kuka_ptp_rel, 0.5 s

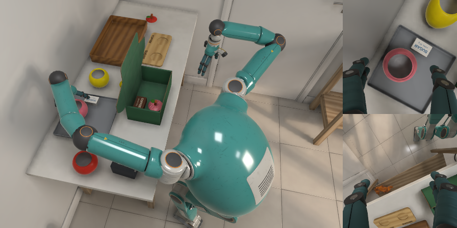R joints 125 126 -69 134 119 -101 -50, 309 -379 957, 1 0 -100, 0 100 0, 126, tips 0 -75 146, 12 74 147, -12 74 147. L joints 127 57 -87 57 -73 76 -100, 719 210 908, 24 -17 -96, -59 -80 0, 126, tips 0 75 146, 12 -74 146, -12 -74 147. Torso joints 332. Base. Camera -128 566 1968, 32 -46 -82, -79 -61 3

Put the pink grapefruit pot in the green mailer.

L: PTP_REL {A1 -4.50, A2 1.23, A3 -0.41, A4 4.87, A5 -1.81, A6 -5.36, A7 2.20}
